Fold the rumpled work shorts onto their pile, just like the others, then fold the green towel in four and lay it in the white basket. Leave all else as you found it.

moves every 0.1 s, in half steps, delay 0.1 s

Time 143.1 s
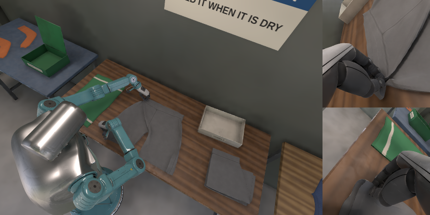C554 R427787395500600500420500559000t514545621i516558624m504558624e485751324 L492788473501600505403500523000t517455622i520444625m504447624e413731435

R503472497 L503478499t504469482m501511495
R503472497 L503482499
R504472500 L503482499
R504470500 L503480499
R510462496501500503500 L503478497
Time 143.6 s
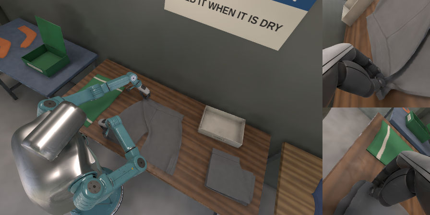C554 R428780395500600500420500559000t514545621i517558624m504558624e487749325 L492783473501600505403500523000t517455622i521444625m503447624e412731436

R517454490 L506476496500498500500
R523448488501500503500 L509476495503496499500
R523446488503500503500 L509476495
R524446489 L508478497503498499500
R524446490501502503500 L509476495503498499500
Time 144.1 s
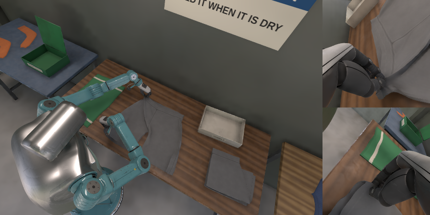C554 R433767392498600502420497560000t514545621i517558624m504558624e492745324 L494777472502600507402500521000t517455622i521444625m503448624e411730437

R522446490501502503500 L509476495
R523448488503502503500 L509476495502498501500
R528454486 L510478496502496501500
R533462484503500503500 L511482494
R536466483503500503500 L509484493501498498500
